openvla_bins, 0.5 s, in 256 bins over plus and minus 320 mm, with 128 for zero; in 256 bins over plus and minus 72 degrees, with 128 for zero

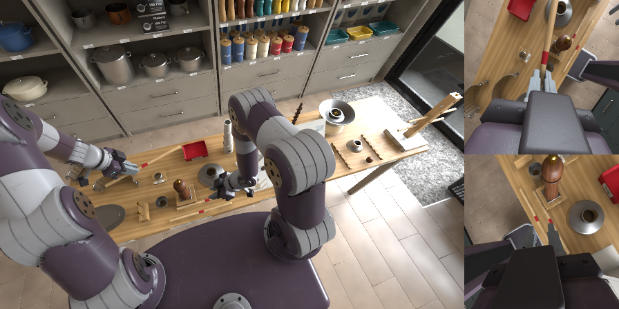R -77 156 822, -58 40 71, 5 -85 52, 26. L -367 55 750, 31 29 91, 57 71 -42, 11. Base. Camera 965, 0 -53 -85

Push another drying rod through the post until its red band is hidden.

124 150 155 127 113 103 71 139 126 94 129 111 97 1 128 128 128
